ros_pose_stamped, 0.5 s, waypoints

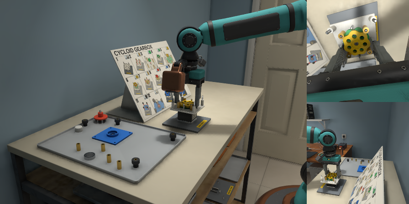R 500 317 91, 0 0 -100, -98 -18 0, 69. Base. Camera -6 1088 399, 62 -72 -32, -76 -65 0
pose: {position: {x: 0.5005, y: 0.3171, z: 0.0908}, orientation: {x: 0.767, y: -0.641, z: 0.002, w: 0.001}}
gripper: {position: 0.0695}
base: {forward: 0.0000, left: 0.0000, turn_left: 0.000}

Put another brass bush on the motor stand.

pose: {position: {x: 0.5136, y: 0.3814, z: 0.1421}, orientation: {x: 0.706, y: -0.708, z: 0.002, w: -0.002}}
gripper: {position: 0.0625}
base: {forward: -0.0001, left: 0.0004, turn_left: 0.000}
